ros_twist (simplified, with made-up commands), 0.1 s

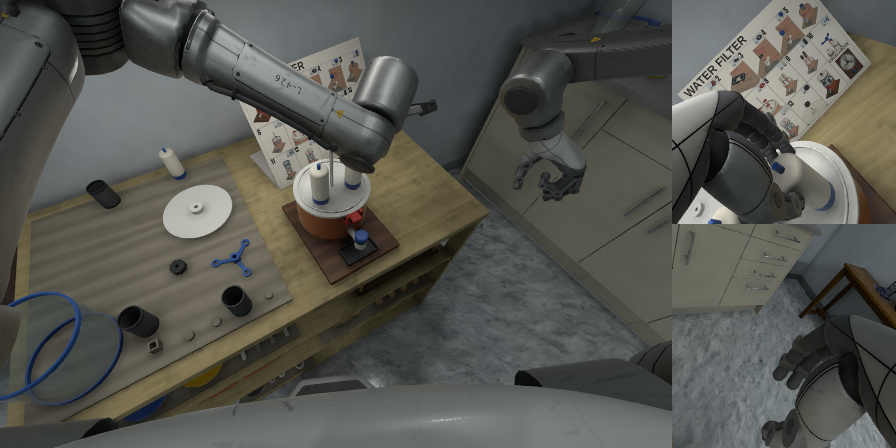R 490 -465 205, 0 0 -100, -51 -86 0, 42, tips 14 22 134, 26 79 135, 7 80 135, -11 44 71. L 589 -95 236, 0 -1 -100, -95 -30 0, 34, tips 15 -26 134, 25 -76 135, 7 -76 135, -11 -44 69. Base. Head -6 55. Camera 128 -10 666, 56 -5 -83, -10 -100 0

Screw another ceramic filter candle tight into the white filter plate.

right_twist: {linear: {x: 0.000, y: 0.000, z: 0.000}, angular: {x: 0.00, y: 0.00, z: 0.00}}
right_gripper: {position: 0.042}
right_thumb: {thumb_x: 0.000, thumb_y: 0.000, thumb_z: 0.000}
right_index: {index_x: 0.000, index_y: 0.000, index_z: 0.000}
right_middle: {middle_x: 0.000, middle_y: 0.000, middle_z: 0.000}
right_ring: {ring_x: 0.000, ring_y: 0.000, ring_z: 0.000}
left_twist: {linear: {x: -0.001, y: 0.000, z: 0.005}, angular: {x: -0.01, y: 0.02, z: -0.26}}
left_gripper: {position: 0.019}
left_thumb: {thumb_x: 0.000, thumb_y: 0.000, thumb_z: 0.000}
left_index: {index_x: 0.007, index_y: 0.021, index_z: -0.005}
left_middle: {middle_x: 0.001, middle_y: 0.014, middle_z: 0.001}
left_ring: {ring_x: 0.000, ring_y: 0.000, ring_z: -0.013}
cmd_vel: {linear: {x: 0.000, y: 0.000}, angular: {z: 0.00}}
head: {pan: 0.00, tilt: 0.00}
